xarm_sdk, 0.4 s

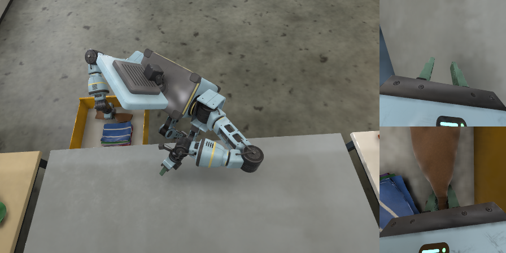R 301 -432 650, -15 -11 -98, -79 -59 18, 20. L 447 233 940, 54 -24 -81, -83 0 -56, 40. Base. Camera 570 544 2000, -34 -30 -89, -58 81 -5
right.set_servo_cartesian([300.9, -431.6, 650.0, 169.4, 0.1, -53.3])
right.set_gripper_position(158)
left.set_servo_cartesian([446.6, 232.7, 939.7, -145.3, -11.4, -97.8])
left.set_gripper_position(311)
base.move(0.0, 0.0, 0.0)

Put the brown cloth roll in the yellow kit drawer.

right.set_servo_cartesian([299.4, -431.8, 649.6, 170.9, 0.0, -53.3])
right.set_gripper_position(297)
left.set_servo_cartesian([446.7, 232.7, 939.7, -145.3, -11.4, -97.8])
base.move(-0.1, 0.0, 0.0)
